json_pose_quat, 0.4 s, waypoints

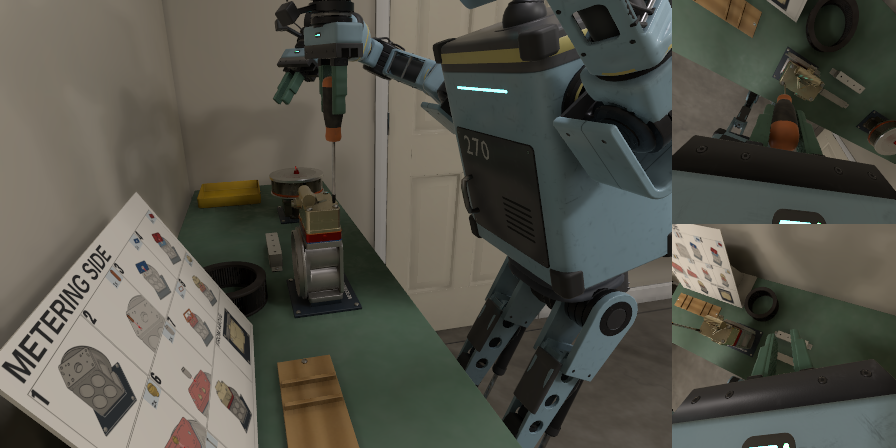R 466 -282 1212, 54 35 -77, 54 -84 0, 20. L 411 20 1215, 1 -1 -100, 29 -96 1, 29. Base. Camera 556 735 1276, -19 -92 -35, -98 21 -3
{"right": {"position": [0.466, -0.282, 1.212], "rotation": [0.097, -0.902, -0.263, -0.329], "gripper": 0.020}, "left": {"position": [0.411, 0.020, 1.215], "rotation": [0.005, 0.989, 0.145, 0.003], "gripper": 0.029}, "base": [0.000, 0.000, 0.000]}

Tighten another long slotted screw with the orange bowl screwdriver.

{"right": {"position": [0.466, -0.282, 1.213]}, "left": {"position": [0.411, 0.022, 1.214], "rotation": [0.005, 0.987, 0.159, 0.003], "gripper": 0.011}}
